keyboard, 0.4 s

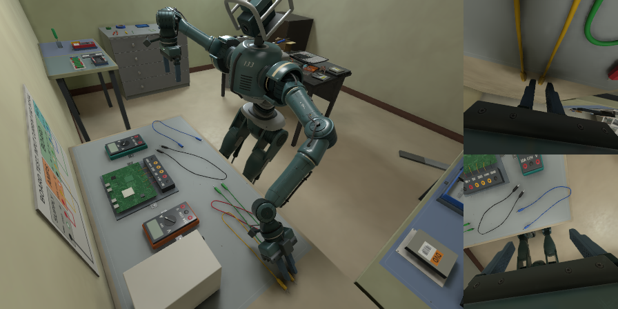R -240 385 958, 0 100 0, -57 0 82, 110. L 218 686 254, 44 71 -56, 78 1 63, 21. Base. Camera 709, 4 66 75, 100 -6 0

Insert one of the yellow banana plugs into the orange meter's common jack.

L> f9
